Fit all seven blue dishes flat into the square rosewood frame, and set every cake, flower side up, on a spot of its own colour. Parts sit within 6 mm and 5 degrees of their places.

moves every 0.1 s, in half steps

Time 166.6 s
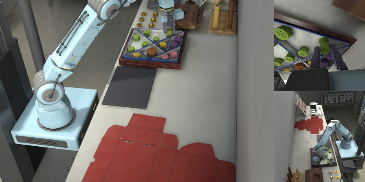C539 R520721626500600499595500531027e460655573

R498528501502498499500
R500518500
R499508498500500500506
R500502500
hold
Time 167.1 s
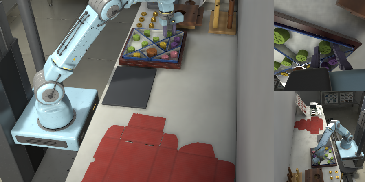C539 R519725626500600500595500532033e461655572

hold
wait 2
R499488498
R497472499
R497448499
R497430499500500500522
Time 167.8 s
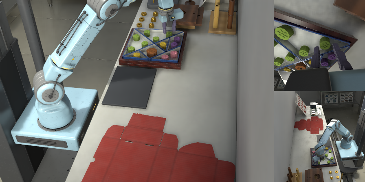C539 R519718625500600500595500532033e459654572

R487418492
R470416485
R452424476
R442438471
R446456471
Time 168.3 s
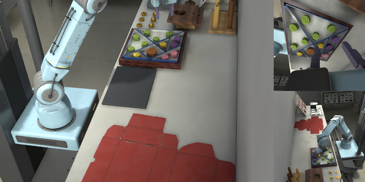C539 R509698620500600500595499532055e447644568

R455468477
R470480487
R484488490
R492494496
hold
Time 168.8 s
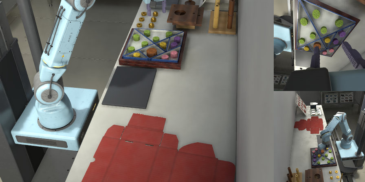C539 R502692616500600500595500532055e440640564

hold
R500500500
hold
hold
hold
